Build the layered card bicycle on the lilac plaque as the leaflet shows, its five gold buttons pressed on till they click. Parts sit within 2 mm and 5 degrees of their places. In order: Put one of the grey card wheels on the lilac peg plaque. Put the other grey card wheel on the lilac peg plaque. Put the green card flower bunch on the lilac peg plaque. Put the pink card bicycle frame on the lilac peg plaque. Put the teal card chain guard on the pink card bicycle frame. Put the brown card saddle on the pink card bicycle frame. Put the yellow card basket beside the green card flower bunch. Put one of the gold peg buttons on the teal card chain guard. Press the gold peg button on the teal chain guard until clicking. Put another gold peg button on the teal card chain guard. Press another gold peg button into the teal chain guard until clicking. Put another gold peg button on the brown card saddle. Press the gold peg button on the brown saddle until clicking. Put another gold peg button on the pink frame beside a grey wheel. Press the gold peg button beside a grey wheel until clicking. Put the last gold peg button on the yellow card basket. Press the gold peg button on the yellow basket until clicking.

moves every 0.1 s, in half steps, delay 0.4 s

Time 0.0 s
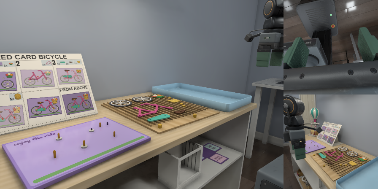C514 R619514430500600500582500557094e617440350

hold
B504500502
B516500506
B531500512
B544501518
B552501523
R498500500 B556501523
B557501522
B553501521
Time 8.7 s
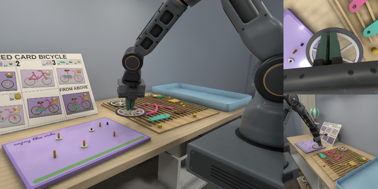C514 R490557427492595531597501524003e549451389

R496520458
R497508486
hold
R500500500
R498500500
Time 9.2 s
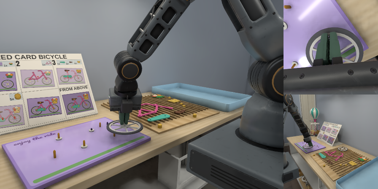C514 R487561401491595530597501526003e546451378

R484502509
R471506519
R463506524
R463506524
R475508515
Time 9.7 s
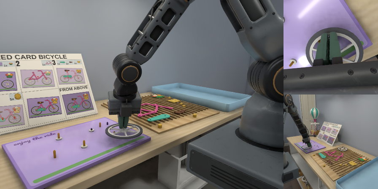C514 R486562399491595529597501526003e546451378

R492512504
R500512500
R500512500
R500514500
R500516500
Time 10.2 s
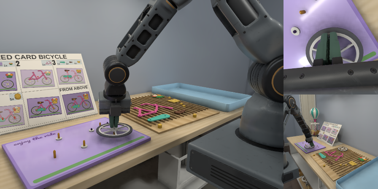C514 R478564405491595529597501526003e540456380

R500514500
R500508500
hold
hold
R500500500500500500510
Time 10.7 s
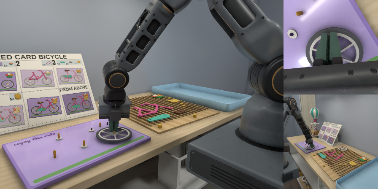C514 R478568405491595529597501526003e537458381

hold
hold
hold
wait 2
R500486506
R499456516
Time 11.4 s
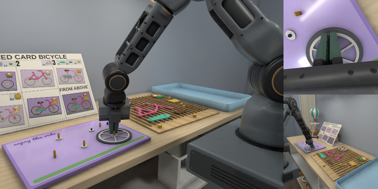C514 R478569405491595530597501526003e537458381

R498442538
R498450570500502498500
R497470592500504498500
R497488602500504500500
R497498602500504500500
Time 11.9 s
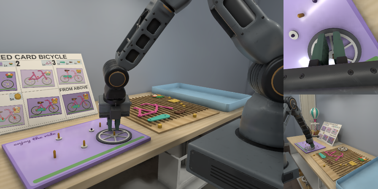C514 R478565406491595530597501526013e539456381

R495500604500504500500
R495500604
R497500602500504500500
R497500602
R497500604502504500500
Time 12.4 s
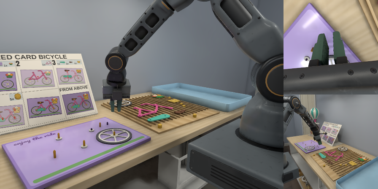C514 R477558430493595529597500523013e541457391

R497502604
R495500602500504500500
R495502602
R497506602500504500500
R497510596
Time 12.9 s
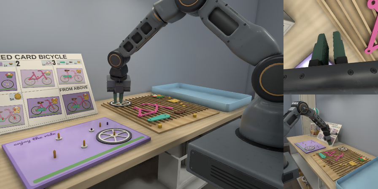C514 R476557456494596529598500520013e539465405

R496514582
R499512556502502500500
R499506524
hold
R500500500
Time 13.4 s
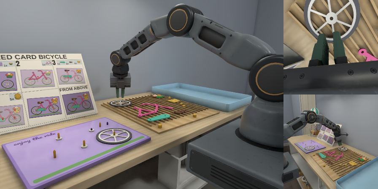C514 R475559486495596528599500517013e536482419

hold
R499510512
R494528534
R492540542
R495534522
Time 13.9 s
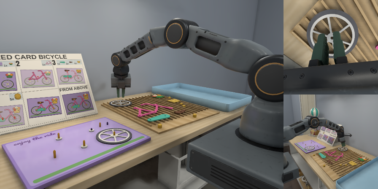C514 R475560494496596529599500516013e535489423

R498520504
R500510500
R500506500
hold
hold
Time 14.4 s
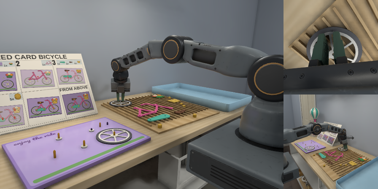C514 R473567500496596529599499516013e534502427

R500500500500500500487
hold
hold
hold
hold
hold
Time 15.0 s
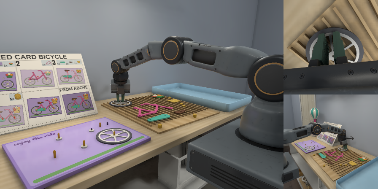C514 R473569500496596529599500516013e533502427

R500496500
R500484500
R500468500
R500450500
R500452500
R500472500
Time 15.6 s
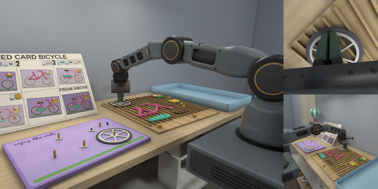C514 R473568500496596529599500516003e533502427

hold
hold
hold
R498496466
R498492428500498500500
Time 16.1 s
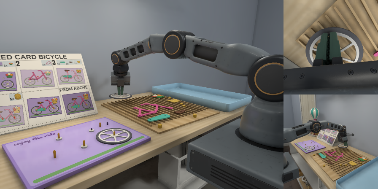C514 R473559500496596529599500516003e534498426

R499490402
R499496392498498500500
R498500388
R494500388498498500500
R490500390
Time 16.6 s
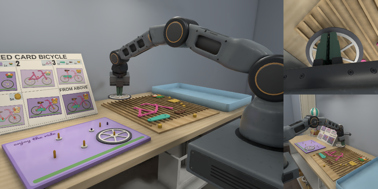C514 R473558493495595530599500517003e535488422

R484500391500498498500
R475500391500496498500
R469502393
R467502396498498500500
R465500396
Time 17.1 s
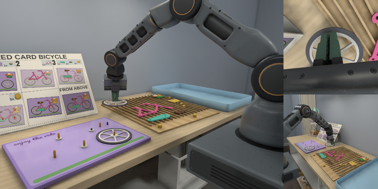C514 R471557460494595529598500519003e536469407

R465500396500498500500
R465500396500496500500
R463500396
R463500396500498500500
R465500398500498500500
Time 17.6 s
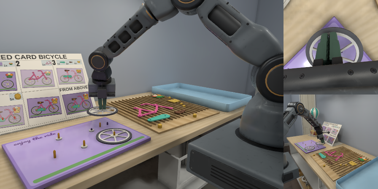C514 R462558430494595529598500521003e533465393

R465500398
R465500396498496500500
R463502394
R463506396
R465510400500498500500
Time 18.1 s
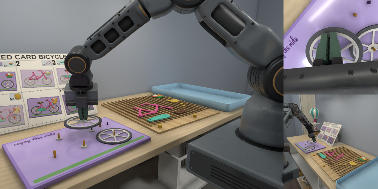C514 R453557402493595530597500523003e528466380

R470518413
R477522431500498502500
R488514463
R497504488
hold
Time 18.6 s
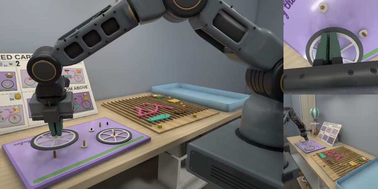C514 R443559373493595529597500525003e523474367

hold
hold
hold
hold
R500498502
hold
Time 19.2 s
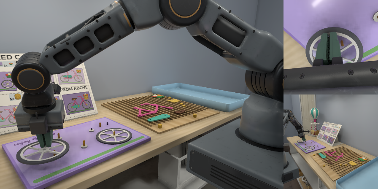C514 R440562366492595529597500526003e520478362

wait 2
R515502517
R528506533
R521510525
R508512508
R500514500
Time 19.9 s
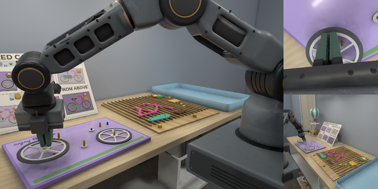C514 R441562367492595529597500526003e520478363

R500514500
R500520500
R500524500
R500516500
R500508500
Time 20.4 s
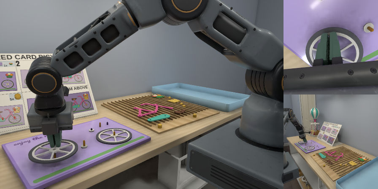C514 R444565371492595529597500526003e522476365

hold
hold
hold
R502500500500500500510
hold
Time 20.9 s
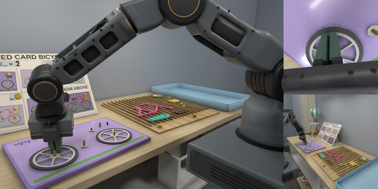C514 R444569371492595529597500526003e520478364

hold
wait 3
R502482508500498500500
R507452518
R518440539500498500540
R533452564502496500540
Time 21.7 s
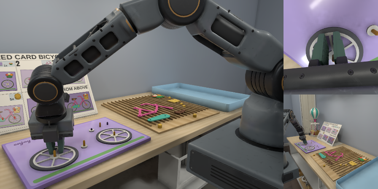C514 R444569371492595529597500526013e520478364

R542470584502494500540
R547486592502492500540
R547498594502492502540
R547500594502494502540
R547498594502494500540
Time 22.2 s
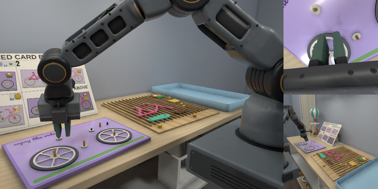C514 R448559379491595530596500528013e526469369

R547500594502494500540
R547500594502494500532
R547498594504494502500
R547500592504494502500
R547500592502492500500
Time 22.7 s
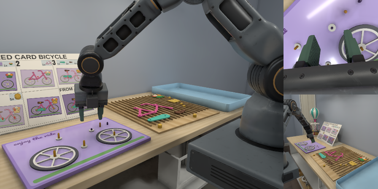C514 R460557402488595530594501534047e534460380

R547500594502492500500
R547498594502494502500
R547498592502494502500
R547500594504494500500
R547500594504494500500
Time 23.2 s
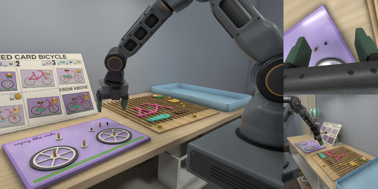C514 R474557431485594531591501541083e542456391

R547498594502494502500
R547498594502494502500
R547500594502494500500
R545500592504492500500
R547500594504492500500
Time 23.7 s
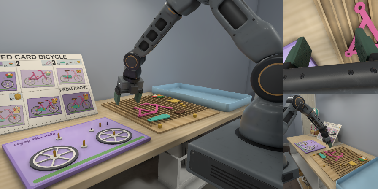C514 R486557454483593532589501546083e548457402

R547500592502494502500
R547500592502494502500
R549500594504494500500
R549500594504494500500
R547500592502492500500
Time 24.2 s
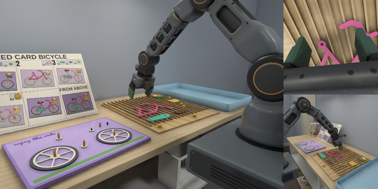C514 R500557482479592532585501553083e553461414

R547500592502492502500
R547502592502494502500
R547506592502494500500
R542510584504494500500
R536514572504494502500
